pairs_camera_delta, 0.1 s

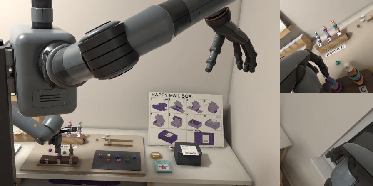R 242 -73 909, -5 96 28, 91 -7 40, 96, tips 17 -13 122, 29 106 123, 6 107 125, -18 107 121. L -385 266 1521, -5 93 37, 29 37 -88, 3, tips 17 -32 108, 25 -58 109, 6 -45 64, -14 -43 57. Base. Camera 782, 5 -96 -28

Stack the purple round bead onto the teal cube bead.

R: position x=+0 y=+0 z=+0 thumb thumb_x=+0 thumb_y=+0 thumb_z=+0 | L: position x=+0 y=+3 z=+0 rotation rx=-0.4 ry=+0.1 rz=-0.7 grip=+2 thumb thumb_x=+0 thumb_y=+2 thumb_z=+0 index index_x=+0 index_y=-2 index_z=+0 middle middle_x=+0 middle_y=+0 middle_z=-1 ring ring_x=+0 ring_y=+0 ring_z=+0 | base forward=+0 left=+0 turn_left=+0.0
